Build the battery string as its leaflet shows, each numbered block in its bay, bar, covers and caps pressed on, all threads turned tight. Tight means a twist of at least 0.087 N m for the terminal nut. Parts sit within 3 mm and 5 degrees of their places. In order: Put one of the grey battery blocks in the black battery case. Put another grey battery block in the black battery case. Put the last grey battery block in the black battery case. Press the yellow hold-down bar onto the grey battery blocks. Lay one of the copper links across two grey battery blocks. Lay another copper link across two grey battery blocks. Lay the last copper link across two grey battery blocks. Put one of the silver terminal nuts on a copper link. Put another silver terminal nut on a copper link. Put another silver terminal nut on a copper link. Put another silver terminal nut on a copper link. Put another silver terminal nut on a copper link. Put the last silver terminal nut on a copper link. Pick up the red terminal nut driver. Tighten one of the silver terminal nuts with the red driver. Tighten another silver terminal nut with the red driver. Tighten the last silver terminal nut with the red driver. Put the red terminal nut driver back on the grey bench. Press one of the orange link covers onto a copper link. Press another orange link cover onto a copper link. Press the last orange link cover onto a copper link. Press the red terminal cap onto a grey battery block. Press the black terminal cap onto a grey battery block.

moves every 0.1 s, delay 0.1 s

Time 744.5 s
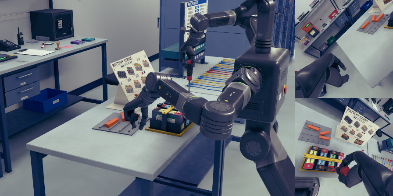C518 R554617745518595476442530576027t513526624i524564624m507570625r490543556l478542551e630561775 L491644609500600500581500441006t516468624i516438626m506457574r490460566l478461559e552606529

R502500502500524499500
R501500501500514499500t514534486
R501500501
hold
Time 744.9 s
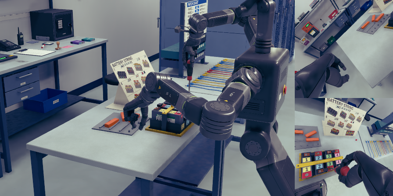C518 R554617745510595471468530590027t513526624i524564625m507570625r490543556l478542551e627559773 L491644609500600500581500441006t516468624i516438626m506457574r490460566l478461559e552606529

hold
hold
R501500501499506500500e499495497
R501500501499513500500
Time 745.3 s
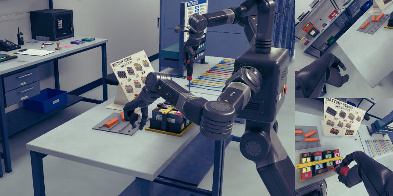C518 R554617745509595471469530590027t514526624i524564625m507570625r490543556l478542551e627559773 L491644609500600500581500441006t516468624i516438626m506457574r490460566l478461559e552606529

R502500501499521499500
R502500502499527499500
R502500502499529499500
R503500501500528499500
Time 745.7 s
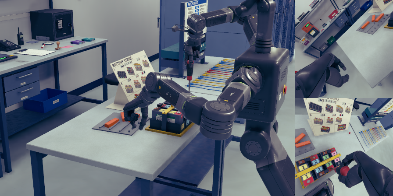C518 R554617745500595469498531595027t513526624i524564625m507570625r490543556l478542551e626556771 L491644609500600500581500441006t516468624i516438626m506457574r490460566l478461559e552606529

R502500501499519499500t517534485m498478491
hold
Rt521534485
hold
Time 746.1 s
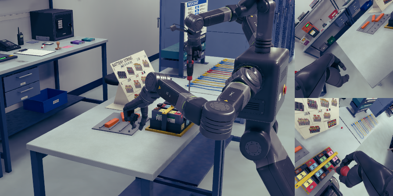C518 R554617745494595470517530594027t512526624i525564625m507571625r490543556l478542551e623554770 L491644609500600500581500441006t516468624i516438626m506457574r490460566l478461559e552606529

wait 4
R501500501
hold
hold
R501500501499500500500t512528490i497489496m498482493
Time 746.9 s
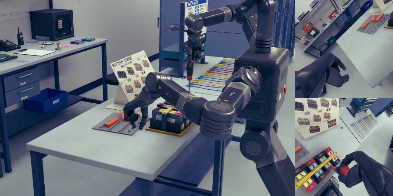C518 R554617745494595470517530594027t514526624i525565625m507571625r490543556l478542551e623554770 L491644609500600500581500441006t516468624i516438626m506457574r490460566l478461559e552606529

R500500501499497500500t506511498i499496499m499493498
R500500501499492499500t500499500i500501500m500501500e502499500
R500500500500484499500t500499500i500501500
R499500500500468500500t500499499i500502500m501503500
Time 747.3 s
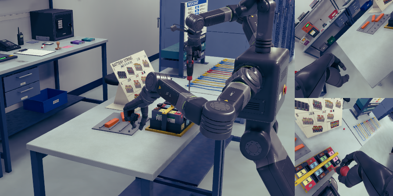C518 R554617745497595470508530595030t514524624i525566625m506571625r490543556l478542551e624554770 L491644609500600500581500441006t516468624i516438626m506457574r490460566l478461559e552606529

R497501499500453500500t500499500i500502500m501503500
R497502499501444500500t500495500i500505500m500505500r500499501l500500501e516518513
R498501499501442501500t501495500i500505500r500498504l500498504
R499501498501442501500t501497500i499504500m499501500l500499503
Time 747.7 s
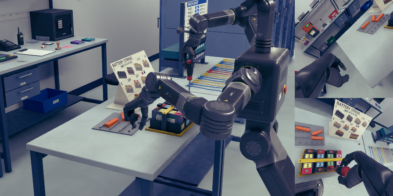C518 R554618745517595476446530579037t514521624i525570625m507576625r490542556l478542551e628560774 L491644609500600500581500441006t516468624i516438626m506457574r490460566l478461559e552606529

R499500497501443502500t501500501i499502501m500498500r500499506l500499504e513520511
R500500497500443502500m500497500
R501499498500443501500t500501500r500500502l501498504e507515507
R501500498500442501500r500500502
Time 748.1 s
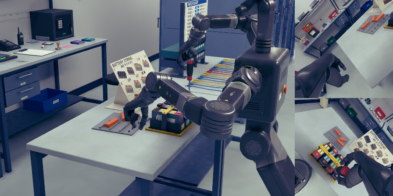C518 R554618744528596496405528512039t515519625i524573626m507574625r490541563l478540556e634568778 L491644609500600500581500441006t516468624i516438626m506457574r490460566l478461559e552606529

R501499498500446502500r500500502l501499503
R501499499500465501500
Rr500500502
R501500501500498500500
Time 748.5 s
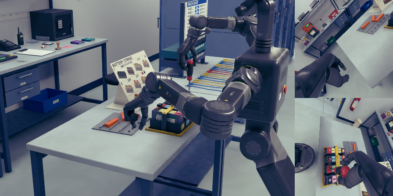C518 R554618744524596513415527455038t515520624i524573626m507574625r490541565l479539559e633574780 L491644609500600500581500441006t516468624i516438626m506457574r490460566l478461559e552606529

Rr500499501
hold
Rt501506501i497493500m497492500
Rt501509500i498495500m497494501
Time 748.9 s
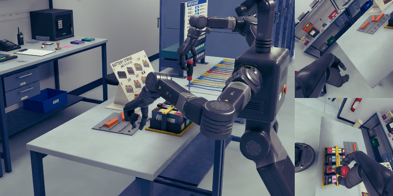C518 R554618744524596513415527455038t515520624i524573626m506574625r490540566l479539559e633574780 L491644609500600500581500441006t516468624i516438626m506457574r490460566l478461559e552606529

Ri499494500m498494501
R500499500t501509499i500494500m499494501
Rt501513498i501494500m499494501
Rt502517497m499494501
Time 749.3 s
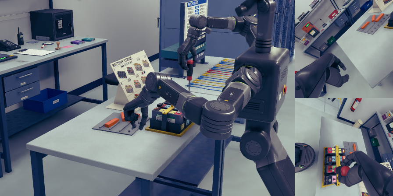C518 R554618744524596513415527455029t516524625i522568627m503568628r490540566l479539559e633574780 L491644609500600500581500441006t516468624i516438626m506457574r490460566l478461559e552606529

Rt502520496i500494500m500492499
Rt502521495i499494500
Rt501520495
hold
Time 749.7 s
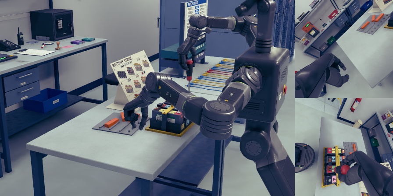C518 R554617743523596513415527455026t517528625i523571628m502567629r490540566l479539559e633574780 L491644609500600500581500441006t516468624i516438626m506457574r490460566l478461559e552606529

hold
R501501501500497499500
R501499501500494499500
R501497501
R501494501
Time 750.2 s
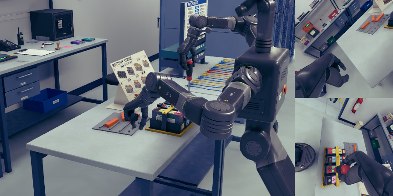C518 R554617743523596514417527451026t517529625i523571628m502568629r490540566l479539559e633574780 L491644609500600500581500441006t516468624i516438626m506457574r490460566l478461559e552606529

R501492501
R500492500
R500495500
hold
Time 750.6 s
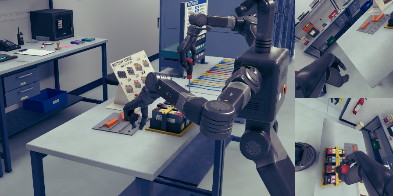C518 R554615744523596514418527450025t517529625i523572628m502568630r490540566l479539559e632573780 L491644609500600500581500441006t516468624i516438626m506457574r490460566l478461559e552606529

hold
hold
R501499501
hold
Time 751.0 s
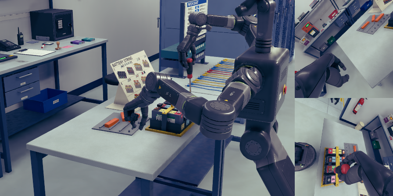C518 R554615744523596514418527450025t517530625i523572628m502568630r490540566l479539559e632573780 L491644609500600500581500441006t516468624i516438626m506457574r490460566l478461559e552606529

hold
hold
R500494501
R500489500e500492497
R500484499
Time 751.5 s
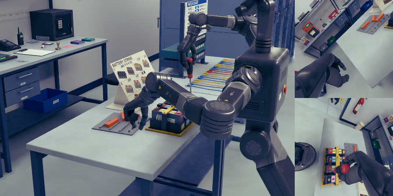C518 R554614744523596514418527450025t517530625i523572628m502568630r490540566l479539559e632573780 L491644609500600500581500441006t516468624i516438626m506457574r490460566l478461559e552606529

R499484496500502500500
R493492485500508501500
R487501473499515501500
R484506468499517502500
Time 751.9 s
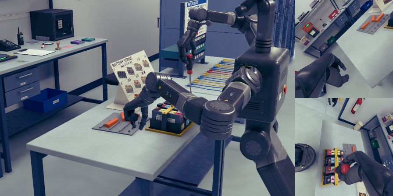C518 R553609741523596513415527454025t517530625i523572628m502568630r490540566l479539559e631569779 L491644609500600500581500441006t516468624i516438626m506457574r490460566l478461559e552606529

R486507471500516502500
R492507480500511501500e489489493
R497506491e495494496
hold
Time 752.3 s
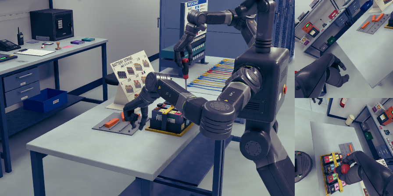C518 R547612729524597508407525473025t517530625i523572628m502568630r490540566l479539559e624564775 L491644609500600500581500441006t516468624i516438626m506457574r490460566l478461559e552606529

hold
hold
hold
hold
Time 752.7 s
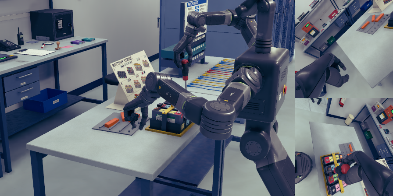C518 R547613728524597507407525474025t517530625i523572628m502568630r490540566l479539559e624564775 L491644609500600500581500441006t516468624i516438626m506457574r490460566l478461559e552606529

hold
R500499501500501500500
hold
hold
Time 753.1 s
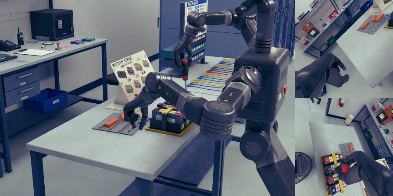C518 R547613728524597507407525475025t517530625i523572628m502568630r490540566l479539559e624564775 L491644609500600500581500441006t516468624i516438626m506457574r490460566l478461559e552606529

R503500502498499505500
R505501503496498509500
R505501503497498507500
R503501502
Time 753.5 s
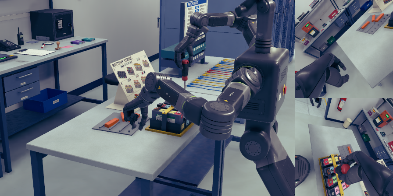C518 R548613729516599504405517473025t517530625i523572628m502568630r490540566l479539559e627566777 L491644609500600500581500441006t516468624i516438626m506457574r490460566l478461559e552606529

R500501501
hold
R499500500
hold
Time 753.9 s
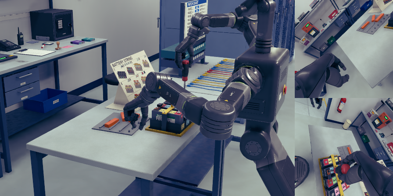C518 R548614729515599504405516472025t517530625i523572628m502568630r490540566l479539559e629567778 L491644609500600500581500441006t516468624i516438626m506457574r490460566l478461559e552606529

hold
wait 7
R501500501
R501501501
hold
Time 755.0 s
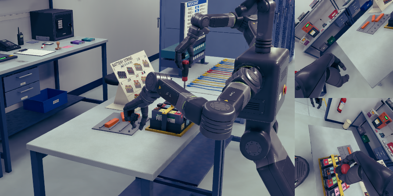C518 R548614729516599504405516472025t517530625i523572628m502568630r490540566l479539559e629567778 L491644609500600500581500441006t516468624i516438626m506457574r490460566l478461559e552606529

R501501500
R501501500
R501501501
R500501501
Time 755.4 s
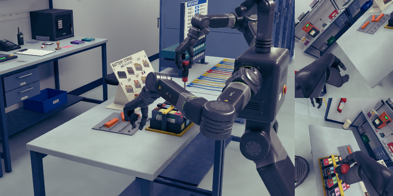C518 R548615729516599504405516472025t517530625i523572628m502568630r490540566l479539559e629568778 L491644609500600500581500441006t516468624i516438626m506457574r490460566l478461559e552606529

hold
hold
hold
R500500501500492500500
R499500501500487500500
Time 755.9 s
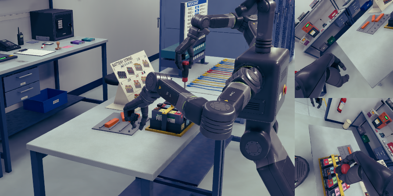C518 R548615729515599504406516471025t517530625i523572628m502568630r490540566l479539559e629568778 L491644609500600500581500441006t516468624i516438626m506457574r490460566l478461559e552606529

R498500501499497500500
R499499499499511500500
R501499498500517500500e503489496
R503500498500516500500
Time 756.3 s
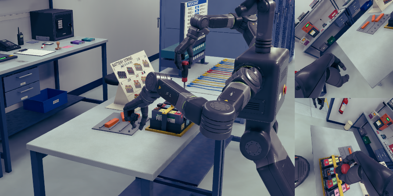C518 R547615728516599503405516472025t517530625i523572628m502568630r490540566l479539559e628568778 L491644609500600500581500441006t516468624i516438626m506457574r490460566l478461559e552606529

R504500500500504500500
R503500502500490500500
R502500504500482500500
R501500505500483500500
